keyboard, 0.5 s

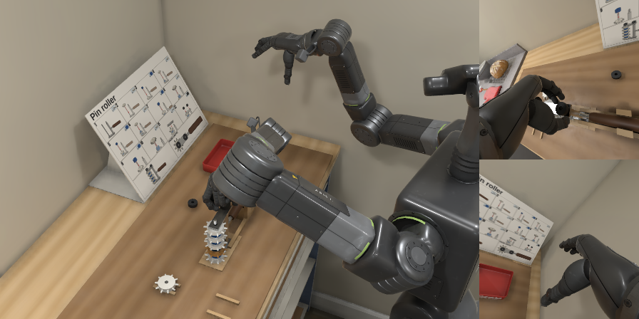R 98 769 1323, -30 92 24, -72 -38 57, 96, tips 15 -12 123, 21 106 124, 4 106 125, -13 107 122, -28 104 102. L -24 943 965, 0 100 -1, 98 0 22, 33, tips 15 -23 125, 24 -71 126, 6 -71 126, -10 -40 65, -22 -39 57. Base. Camera 1100, 1 64 77, 100 -1 0

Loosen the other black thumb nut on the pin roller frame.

R> a1 s1 L> s1 e54 x1 little 1 0 2
